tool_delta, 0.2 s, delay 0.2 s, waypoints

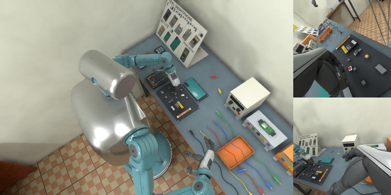R 67 998 215, -43 57 69, 85 0 53, 96, tips 15 -12 123, 21 106 124, 4 106 125. L -20 1185 646, 0 100 0, -52 0 85, 1, tips 18 -34 106, 18 -56 108, 7 -44 65. Base. Camera 1224, -16 88 44, 98 17 0

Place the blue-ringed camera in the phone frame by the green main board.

R500500500t500500500 L465586507499499501499t500496498i501504498m500500500 B501500500
